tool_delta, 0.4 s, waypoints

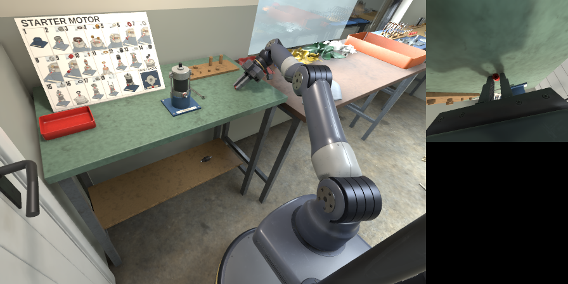R 157 487 901, -65 70 -28, 39 -1 -92, 15. Base. Camera 1353, 6 69 72, 100 -9 0

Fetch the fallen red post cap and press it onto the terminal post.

R500500500500500500510 B500500500
